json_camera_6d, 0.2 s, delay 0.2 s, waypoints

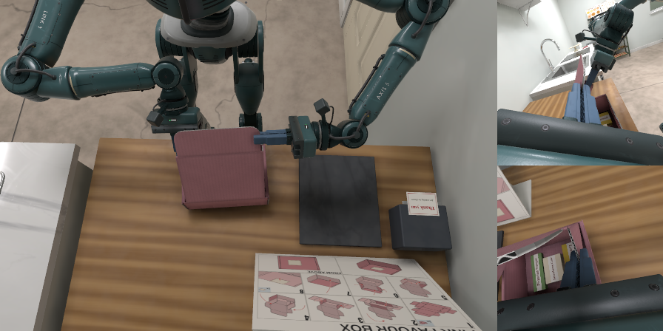R -167 -23 828, 5 87 49, -100 1 8, 2. L 23 -62 746, -100 5 1, -2 -60 80, 2. Base. Camera 920, -3 -32 -95
{"right": {"position": [-0.167, -0.023, 0.828], "rotation": [-0.064, 0.488, -0.870, -0.997, 0.014, 0.082], "gripper": 0.002}, "left": {"position": [0.023, -0.062, 0.746], "rotation": [-0.040, -0.800, -0.599, -0.022, -0.599, 0.801], "gripper": 0.002}, "base": [0.000, 0.000, 0.000]}

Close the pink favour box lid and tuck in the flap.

{"right": {"position": [-0.167, -0.023, 0.829], "rotation": [-0.068, 0.498, -0.865, -0.996, 0.014, 0.086], "gripper": 0.017}, "left": {"position": [0.024, -0.062, 0.747], "rotation": [-0.044, -0.799, -0.600, -0.019, -0.599, 0.800], "gripper": 0.004}, "base": [0.000, 0.000, 0.000]}
